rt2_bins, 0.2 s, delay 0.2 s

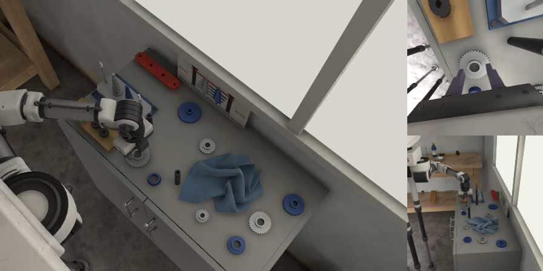R 536 104 44, 1 0 -100, 100 1 1, 48. Base. Camera 292 -294 1081, 37 25 -90, 67 -73 7

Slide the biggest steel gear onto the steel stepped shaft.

0 128 127 123 128 128 128 143 128 128 128
